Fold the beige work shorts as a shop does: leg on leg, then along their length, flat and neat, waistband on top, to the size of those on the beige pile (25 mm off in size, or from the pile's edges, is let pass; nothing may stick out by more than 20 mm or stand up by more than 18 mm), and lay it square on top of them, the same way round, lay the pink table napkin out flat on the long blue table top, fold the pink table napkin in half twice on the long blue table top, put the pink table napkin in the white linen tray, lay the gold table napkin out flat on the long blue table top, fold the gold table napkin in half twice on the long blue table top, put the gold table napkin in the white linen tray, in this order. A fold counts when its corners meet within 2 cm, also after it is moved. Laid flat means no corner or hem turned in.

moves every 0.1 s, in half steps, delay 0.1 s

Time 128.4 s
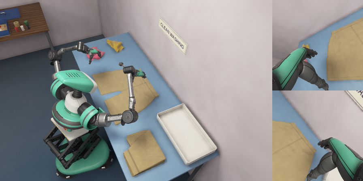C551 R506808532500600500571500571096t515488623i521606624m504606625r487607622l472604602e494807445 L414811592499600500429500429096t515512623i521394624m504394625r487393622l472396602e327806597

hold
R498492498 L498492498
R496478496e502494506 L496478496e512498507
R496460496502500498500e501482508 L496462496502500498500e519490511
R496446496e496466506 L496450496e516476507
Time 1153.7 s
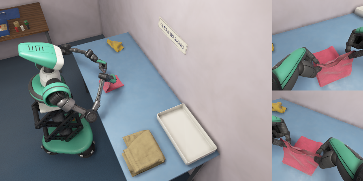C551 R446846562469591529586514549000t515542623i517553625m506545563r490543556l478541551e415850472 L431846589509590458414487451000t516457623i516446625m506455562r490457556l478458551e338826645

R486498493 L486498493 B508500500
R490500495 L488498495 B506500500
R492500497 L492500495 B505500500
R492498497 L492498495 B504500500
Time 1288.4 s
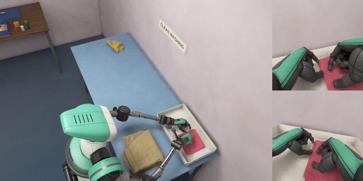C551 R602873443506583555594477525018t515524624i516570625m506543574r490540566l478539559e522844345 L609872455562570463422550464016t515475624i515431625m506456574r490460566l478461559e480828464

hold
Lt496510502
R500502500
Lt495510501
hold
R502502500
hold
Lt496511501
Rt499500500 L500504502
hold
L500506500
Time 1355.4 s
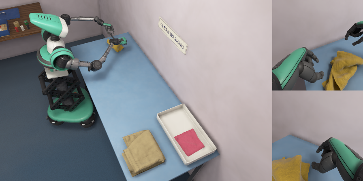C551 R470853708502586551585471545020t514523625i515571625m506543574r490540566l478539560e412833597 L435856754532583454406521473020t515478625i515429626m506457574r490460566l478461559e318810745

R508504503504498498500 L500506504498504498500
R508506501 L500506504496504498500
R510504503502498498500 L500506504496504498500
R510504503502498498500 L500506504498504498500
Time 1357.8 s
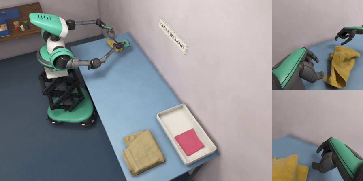C551 R478864713506582557580462546020t514523625i515571625m506543574r490540566l478539560e409833603 L436867756529575441404526485020t515478625i515429626m506457574r490460566l478461559e330820739

R498510506 L500506498e502512494
R498510506 L500506498e502514494
R498508506 L500506498e502508496
R496508506 L502506496e502504500
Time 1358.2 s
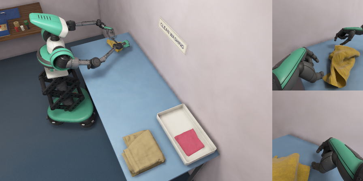C551 R477866715506582557580462546020t514523625i515571625m506543574r490540566l478539560e408833605 L436868756529575441404526485020t515478625i515429626m506457574r490460566l478461559e330822738

R497506508 L502504496
R497508508 L502504496
R499506508 L500504496
R496508506 L500504494
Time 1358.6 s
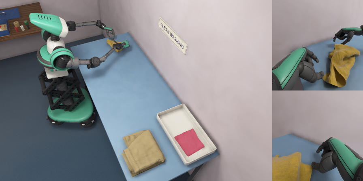C551 R477868716505582557580462546020t514523625i515571625m506543574r490540566l478539560e407833607 L436870755529575441404525485020t515478625i515429626m506457574r490460566l478461559e331823738

R496506506 L502504496
hold
hold
hold
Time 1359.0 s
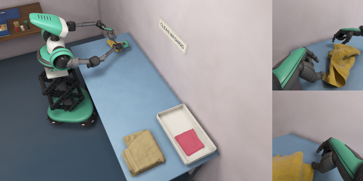C551 R476869717506582557580462546020t514523625i515571625m506543574r490540566l478539560e406832609 L436871754529575441404526485020t515478625i515429626m506457574r490460566l478461559e331824737

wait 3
R500500500 L500500498
R500502502 L502500498
R498504504e502490506 L504502496
R498506504e504488506 L506502496
R500506504e502490506 L506504496498500498500
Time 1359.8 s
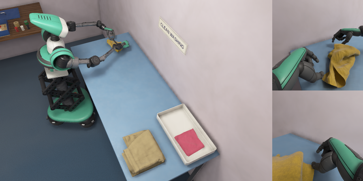C551 R476870718505582557580462546020t514523625i515571625m506543574r490540566l478539560e407831610 L437871754529575441404526485020t515478625i515429626m506457574r490460566l478461559e331824737

R498506504e501492508 L504506496
R498508504e500492506 L502508496
R496508502 L500506498
R498508502 L500506498
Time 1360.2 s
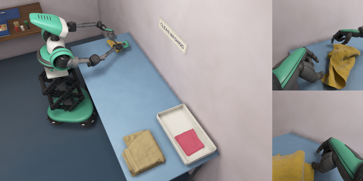C551 R476872719506582557580462546020t514523625i515571625m506543574r490540566l478539560e407829611 L438872753530575441405526485020t515478625i515429626m506457574r490460566l478461559e332824736

R500504502 L500504498
R500502500 L500504498
R500502498e504492500
Re504492500 L500500500
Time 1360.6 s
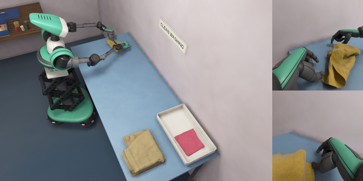C551 R476873719506582557580462546020t514523625i515571625m506543574r490540566l478539560e406829612 L438874753530575440405526485020t515478625i515429626m506457574r490460566l478461559e332825736

hold
hold
hold
R498500500 L498500500
L498500498
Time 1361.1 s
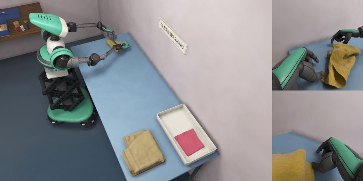C551 R476873719506582557580462546020t514523625i515571625m506543574r490540566l478539560e407828612 L438874753530575440405526485020t515478625i515429626m506457574r490460566l478461559e333825736

L500502498
R500500500 L500502498
R500502502 L500502496
Lt499500500
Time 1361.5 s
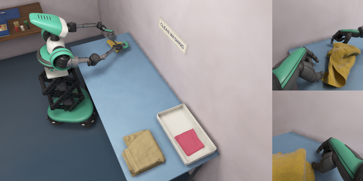C551 R476873719506582557580462546020t514523625i515571625m506543574r490540566l478539560e407828612 L438874752530575440405526485020t516478625i515429626m506457574r490460566l478461559e333825736

L500504498
R498500500
hold
hold
